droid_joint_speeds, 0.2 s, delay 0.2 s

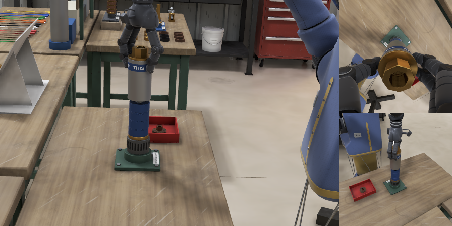R joints 148 2 -126 91 -54 57 -142, 708 121 320, 0 0 -100, 77 -63 0, 60, tips 0 -39 176, 15 43 178, -15 44 178. Torso joints 451. Camera 491 1727 750, 7 -94 -34, -99 -9 5

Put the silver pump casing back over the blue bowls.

[-0.04, 0.01, 0.01, 0.04, 0.02, -0.06, 0.04, 0.70, 0.000, 0.000, 0.000, 0.000, 0.000, 0.000, 0.000, 0.000, 0.000, 0.000]
